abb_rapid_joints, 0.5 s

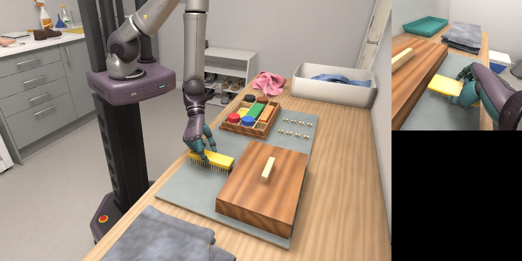R joints -39 49 -12 130 60 -38 49, 459 67 859, 47 20 -86, 39 -92 0, 29, tips 15 16 124, 15 75 125, 6 44 65, -10 41 57, -21 41 52. Torso joints 730. Base. Camera 963 -409 1359, -66 55 -51, 64 77 0
MoveAbsJ [-38.6,48.9,-12.0,130.0,60.1,-37.9,49.2], vmax, fine, tool0;
g_MoveTo 28.9;
Set_thumb [14.9,15.9,124.4];
Set_index [14.6,75.5,125.0];
Set_middle [6.4,44.0,64.6];
Set_ring [-9.6,41.4,57.4];
Set_little [-21.5,41.1,52.0];
Set_torso [729.6];
Set_base [0.0,0.0,0.0];

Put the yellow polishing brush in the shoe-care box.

MoveAbsJ [-39.9,43.3,-13.7,131.6,63.9,-35.7,43.6], vmax, fine, tool0;
g_MoveTo 14.2;
Set_thumb [15.9,31.6,122.3];
Set_index [16.3,60.9,122.4];
Set_middle [6.4,45.0,62.8];
Set_ring [-10.6,42.6,55.9];
Set_little [-21.3,41.4,51.1];
Set_base [0.0,-0.1,0.0];
